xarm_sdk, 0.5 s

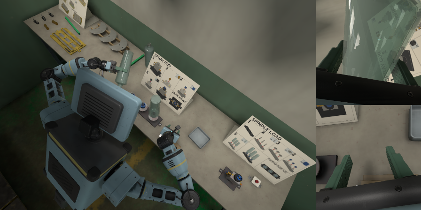R 510 -245 124, 68 10 -72, 14 -99 -1, 60. L 534 212 302, 49 -86 -11, 32 29 -90, 72. Base. Camera 134 -333 1190, 37 24 -90, 66 -74 7
right.set_servo_cartesian([510.1, -245.5, 123.9, -179.4, -43.6, 7.8])
right.set_gripper_position(467)
left.set_servo_cartesian([534.0, 212.3, 301.5, -96.7, 24.8, -153.1])
left.set_gripper_position(560)
base.move(0.0, 0.0, 0.0)

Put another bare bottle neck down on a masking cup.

right.set_servo_cartesian([509.8, -245.6, 123.6, -179.3, -43.6, 7.7])
left.set_servo_cartesian([513.8, 122.0, 304.7, -97.3, 56.1, -154.3])
left.set_gripper_position(483)
